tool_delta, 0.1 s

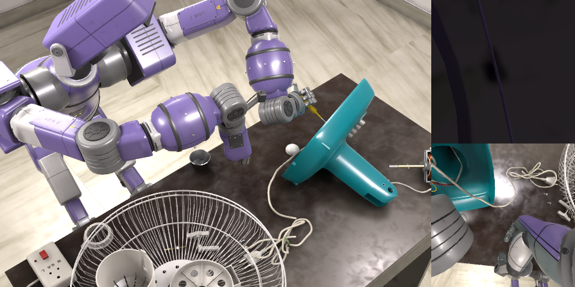R 27 1055 989, -7 69 72, 21 72 -66, 16, tips 17 25 106, 17 68 107, 6 44 74, -10 40 66. L 259 1036 1178, 85 -9 52, 21 -85 -48, 0, tips 54 -100 78, 23 -46 56, 5 -44 52, -13 -42 47. Camera 1143, -2 73 68, 100 3 0

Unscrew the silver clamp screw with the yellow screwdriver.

R500500500500500500499t500500499i500500500m500500500r500500500 L500517500470501508500t501500500i500498499m500496501r499498498
